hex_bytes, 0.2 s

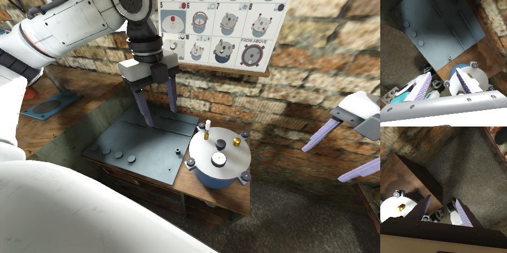R 352 299 164, 0 100 0, 40 0 -92, 80. L -88 261 303, 1 100 0, 72 -1 69, 80. Base. Head 25 46. Camera 567, 0 72 69, 100 0 0

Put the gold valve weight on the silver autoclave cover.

8008008008008008005FE9506A48A38008008005F3800800800800800
